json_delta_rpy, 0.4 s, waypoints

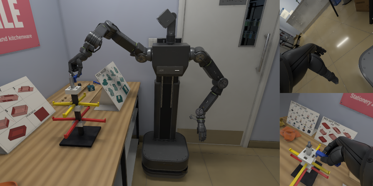R 572 -506 1138, 37 7 -92, 6 -100 -5, 7, tips 14 28 104, 18 48 105, 4 47 105, -8 34 55, -18 33 50. L 171 268 491, 0 0 -100, -100 0 0, 81, tips 13 10 103, 18 -89 104, 3 -90 105, -11 -90 102, -24 -88 86. Base. Camera 1354 -103 1386, -91 -9 -39, -9 100 -2

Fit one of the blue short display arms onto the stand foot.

{"right": {"position": {"x": 9.8, "y": 0.8, "z": -10.5}, "grip": 0.00, "thumb": {"thumb_x": 0.5, "thumb_y": 13.5, "thumb_z": -4.3}, "index": {"index_x": -0.6, "index_y": -5.4, "index_z": -1.5}, "middle": {"middle_x": 0.1, "middle_y": -6.3, "middle_z": -3.3}, "ring": {"ring_x": 0.1, "ring_y": 0.2, "ring_z": 0.7}, "little": {"little_x": 0.5, "little_y": 0.7, "little_z": 0.7}}, "left": {"position": {"x": -0.2, "y": 0.3, "z": 0.0}, "rotation": {"roll": 0.0, "pitch": -0.1, "yaw": 0.0}, "thumb": {"thumb_x": 0.0, "thumb_y": -0.1, "thumb_z": 0.0}}, "base": {"forward": 0.1, "left": 0.0, "turn_left": 0.0}}
